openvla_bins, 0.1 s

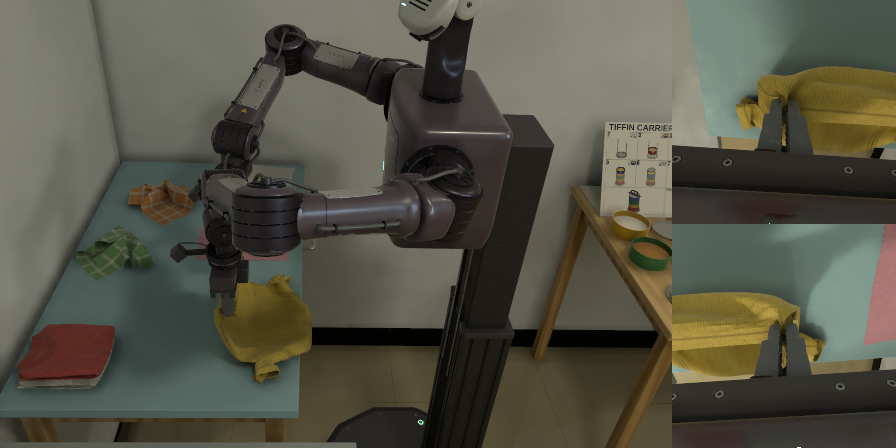R -227 59 1413, -4 82 57, -3 -57 82, 4. L -221 171 1255, -4 82 57, -3 -57 82, 3. Base. Camera 1868, 4 -82 -57

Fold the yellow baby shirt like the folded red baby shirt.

121 132 130 128 128 128 14 121 131 130 128 128 128 0 128 128 128
